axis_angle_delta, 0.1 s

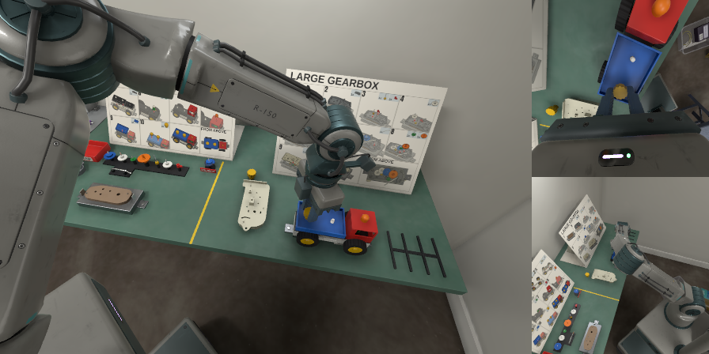R 571 -14 95, 0 0 -100, -51 -86 0, 24. Camera 266 -129 550, 51 42 -75, 67 -74 5

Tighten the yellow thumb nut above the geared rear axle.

position: 0.0 0.0 -0.1; rotation: 0.21 -0.59 0.78 0.2; gripper: 1.8
